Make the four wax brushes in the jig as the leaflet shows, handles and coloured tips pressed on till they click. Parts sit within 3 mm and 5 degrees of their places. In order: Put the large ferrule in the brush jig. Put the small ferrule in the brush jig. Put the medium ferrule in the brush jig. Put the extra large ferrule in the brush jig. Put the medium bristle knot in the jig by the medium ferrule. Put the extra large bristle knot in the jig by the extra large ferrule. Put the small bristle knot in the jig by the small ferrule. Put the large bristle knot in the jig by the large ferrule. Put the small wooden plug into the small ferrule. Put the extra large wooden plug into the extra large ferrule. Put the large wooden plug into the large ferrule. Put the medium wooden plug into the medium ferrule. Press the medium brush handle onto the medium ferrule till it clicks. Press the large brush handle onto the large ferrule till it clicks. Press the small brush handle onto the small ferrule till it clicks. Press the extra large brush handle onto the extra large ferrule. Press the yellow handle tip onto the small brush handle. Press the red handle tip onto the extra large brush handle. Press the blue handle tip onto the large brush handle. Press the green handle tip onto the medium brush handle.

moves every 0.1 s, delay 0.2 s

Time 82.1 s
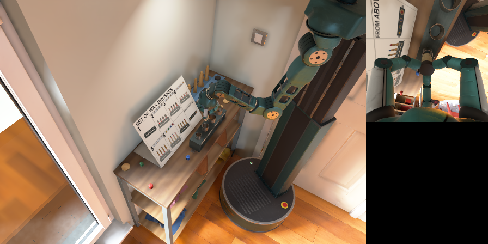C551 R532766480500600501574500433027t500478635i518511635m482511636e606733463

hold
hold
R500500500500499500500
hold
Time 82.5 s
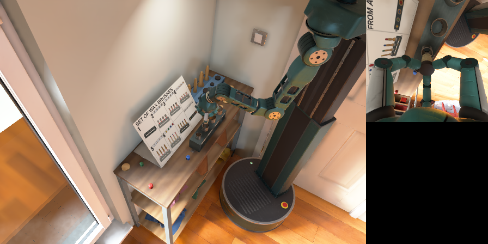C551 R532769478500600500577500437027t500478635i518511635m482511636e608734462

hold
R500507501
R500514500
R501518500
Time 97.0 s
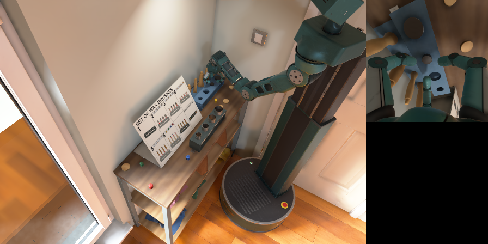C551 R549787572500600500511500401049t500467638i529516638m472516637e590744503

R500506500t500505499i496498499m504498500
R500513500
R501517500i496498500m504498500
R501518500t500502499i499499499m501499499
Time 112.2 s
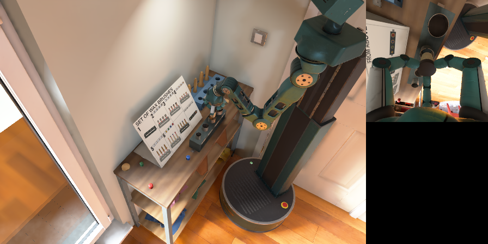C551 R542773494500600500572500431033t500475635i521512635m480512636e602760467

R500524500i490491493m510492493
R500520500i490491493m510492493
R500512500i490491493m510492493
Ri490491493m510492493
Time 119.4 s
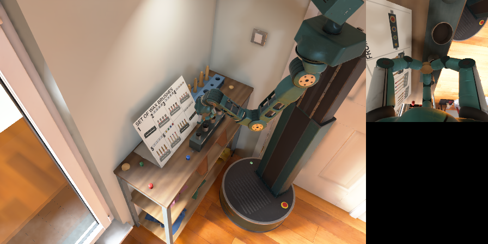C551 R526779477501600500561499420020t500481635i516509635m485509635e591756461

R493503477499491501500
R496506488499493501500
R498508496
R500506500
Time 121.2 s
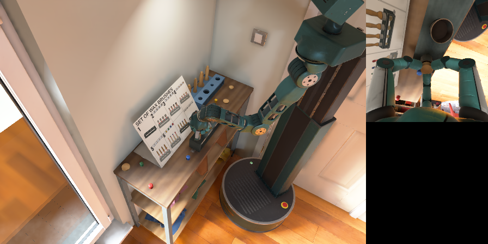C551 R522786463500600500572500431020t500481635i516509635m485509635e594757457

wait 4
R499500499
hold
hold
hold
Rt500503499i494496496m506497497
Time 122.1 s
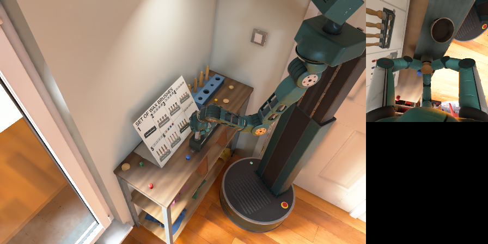C551 R522786463500600500572500431020t500481635i516509635m485509635e594757457

Rt500501500i499500500m501500500
Rt500499500i501500500m499500500
Rt500498500i501501500m499501500
Rt500498499i502501499m498501499
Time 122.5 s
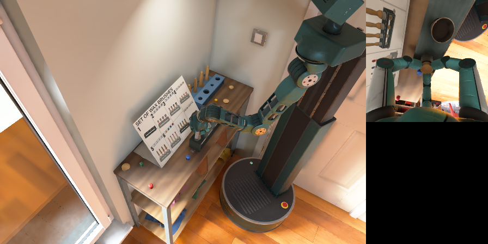C551 R522786463500600500572500431023t500479636i517510636m484509636e594757457

Rt500497499m498501499
Rt500495500i505503500m495503500
Rt500496501m495503501
Rt500498501i504502501
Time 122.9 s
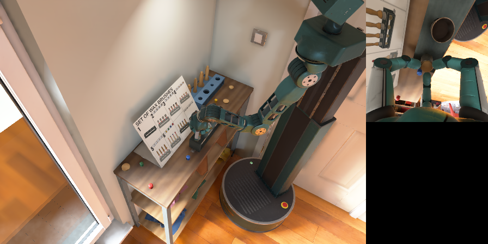C551 R522786463500600500572500431029t500476635i519511635m481511635e594757457

hold
hold
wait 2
R501489502t500495500i505503500m495503500
R502479507501501502500t500493501i506503501m494504501
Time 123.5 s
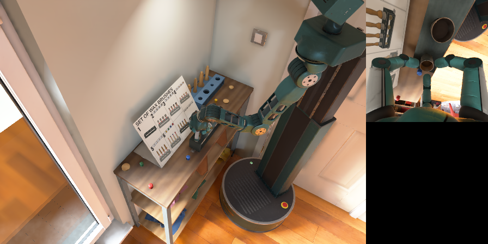C551 R522786463500600500572500431036t500474636i523513636m477513636e594757457

R505477526503503504500
R510481546505504506500
R514485561506504507500
R515487566506504507500
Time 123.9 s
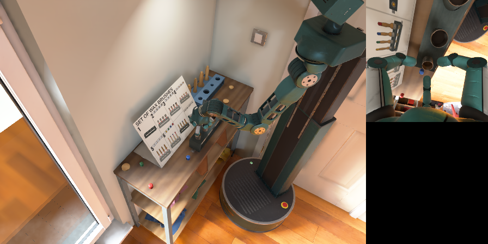C551 R523779470496600503570505429049t500467637i528516637m472516637e593757458

R515488568506504507500
R514488568506505508500
R515489568507505508500
R515490567507504508500
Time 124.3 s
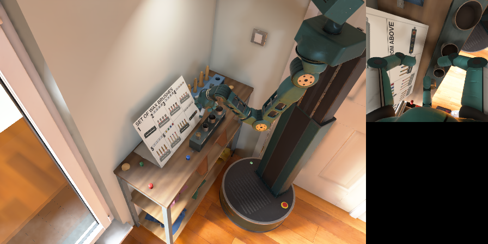C551 R530773500485598512564519426050t500466637i528516637m471516637e601759467

R514491565506504508500
R513491561506504508500
R510493547505503506500
R507496532503502504500
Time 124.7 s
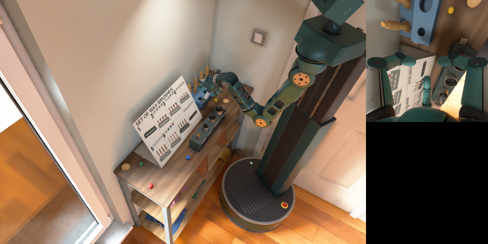C551 R535769524476595520558530424050t500466637i528516637m471516637e604760471

R503498516502502503500
hold
R500500499501500500500
hold
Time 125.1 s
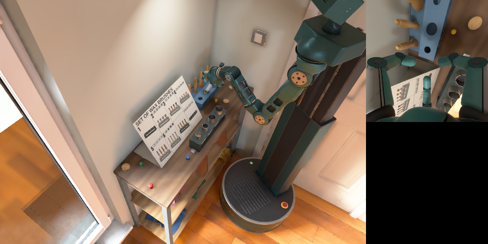C551 R537768536472593525553537424050t500466637i528516637m471516637e605759475

R500500500
hold
B500500507
B500500520
B500500537
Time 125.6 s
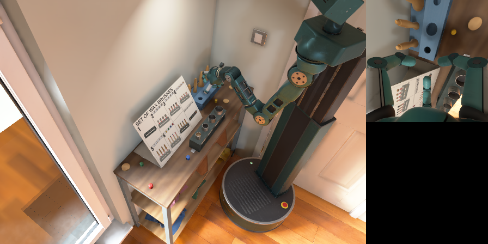C551 R537768536472593525554537425050t500466637i528516637m471516637e605759475

R500500498 B500500551
B500500562
B500500571
R499499499 B500500576
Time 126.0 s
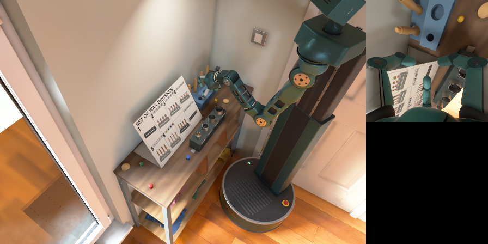C551 R530768521469593521564537432050t500466637i528516637m471516637e605759470

B500500578
R500500500 B500500576
B500500571
B500500563
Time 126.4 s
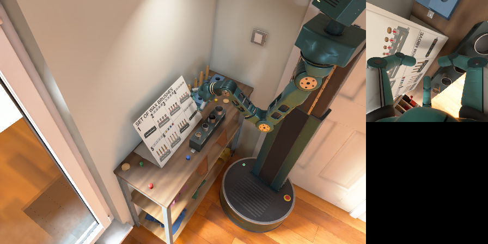C551 R521768496465593514577537448050t500466637i528516637m471516637e606759462

B500500552
B500500538
R500500501 B500500523
B501500509
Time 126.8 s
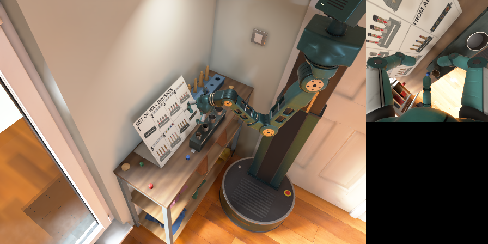C551 R519768478463593509583537459050t500466637i528516637m471516637e607759458

R500500502 B507500501
B518500499
R499500499 B531500499
B542500499
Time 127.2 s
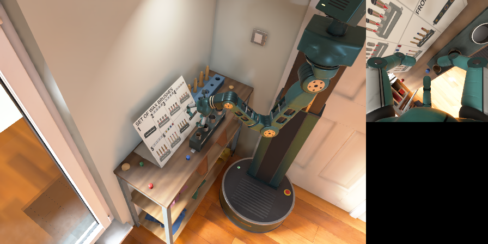C551 R518768474463593507585537461050t500466637i528516637m471516637e607759456

B552500499
B560500499
B565500499
B569500499
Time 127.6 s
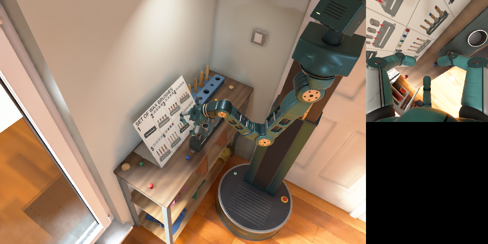C551 R506768456463593508585537461050t500466637i528516637m471516637e595759437

B570500499
B570500499
B566500500
B561500500
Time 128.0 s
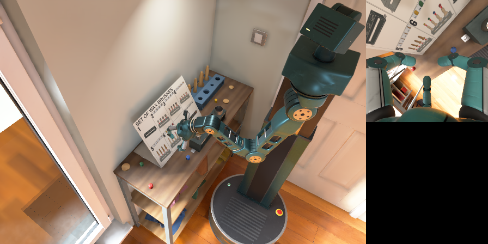C551 R493768435463593508584537461050t500466637i528516637m471516637e584759419

B553500500
B544500499
B534500499
B523500500
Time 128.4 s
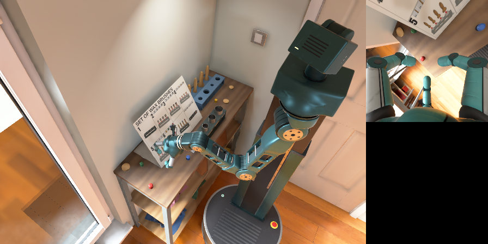C551 R480768415463593508585537461050t500466637i528516637m471516637e570759398

hold
hold
hold
hold
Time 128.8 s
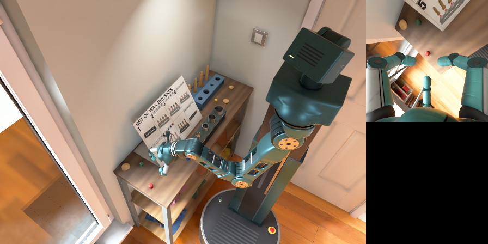C551 R475768408463593508584537461050t500466637i528516637m471516637e565759389

hold
hold
hold
hold
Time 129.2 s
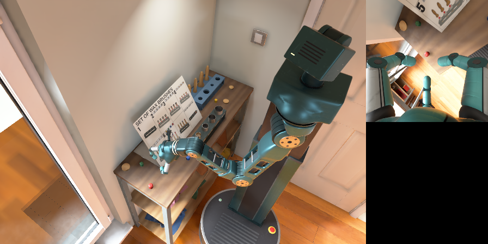C551 R476768409463593508584537461050t500466637i528516637m471516637e565759390

hold
R490503503499501497500
R476508504497503493500
R460514507496505488500
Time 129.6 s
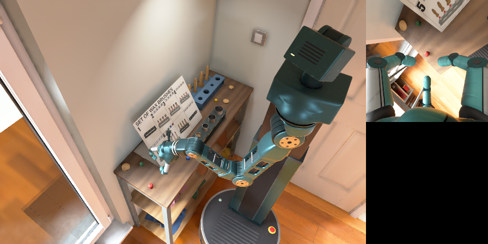C551 R476768409463593508584537461050t500466637i528516637m471516637e565759390

R450518510495507484500
R449518511496507484500
R455516510496507486500
R460515508497506488500
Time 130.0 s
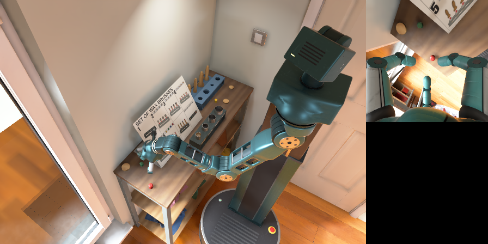C551 R459774412482598504586518453050t500466637i528516637m471516637e547752392

R470515506498505491500
R481516503499504494500
R492512501499502497500
hold
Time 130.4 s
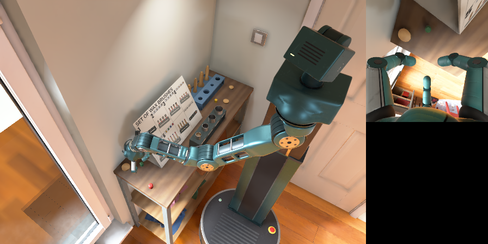C551 R445782415499600500584501445050t500466637i528516637m471516637e525734396

hold
hold
R500500500t500499502i502501503m498501503
Rt500496507i507504510m493504510
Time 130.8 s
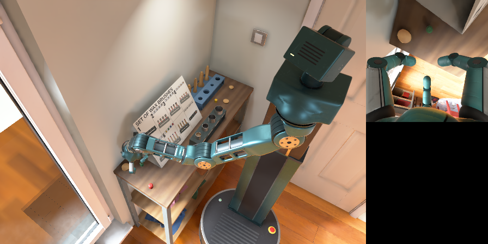C551 R444783415500600500583500445050t500466637i528516637m471516637e524733396

Rt500488515i508505513m492504513
Rt500483512i513507511m487507511
Rt500481507i515508506m485508506
Rt500483502i516509503m484509503
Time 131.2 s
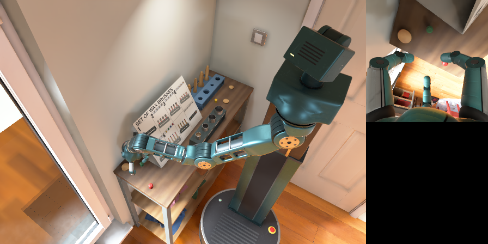C551 R444783416500600500583500445073t500455651i538522650m462522650e524733396

Rt500484500i516509501m484509501
Rt500483500i516509500m484509500
Rt500483500i516509500m484509500
Rt500483500i515509499m485509499
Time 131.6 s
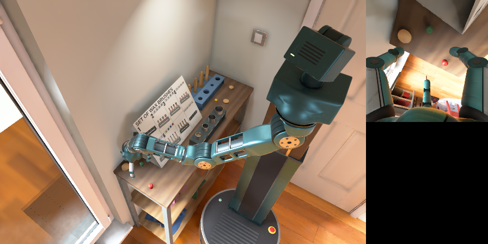C551 R444783415500600500583500445112t500435653i556532653m444532653e524733396

Rt500490500
Rt500494500
Rt500499499
hold
